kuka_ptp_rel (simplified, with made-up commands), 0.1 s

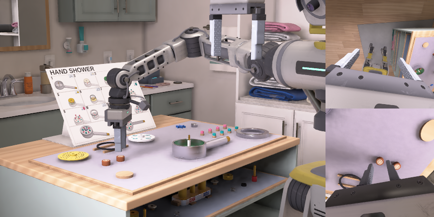R joints -23 100 2 91 -80 69 46, 359 -525 57, 0 0 -100, 69 72 0, 36. L joints 138 16 -107 80 135 -97 61, 402 44 377, 0 0 -100, 0 -100 0, 110. Torso joints 470. Base. Camera 1066 803 442, -54 -83 -18, -84 54 0

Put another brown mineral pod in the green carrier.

R: PTP_REL {A1 -0.33, A2 0.12, A3 0.17, A4 -0.04, A5 0.09, A6 -0.16, A7 0.01}
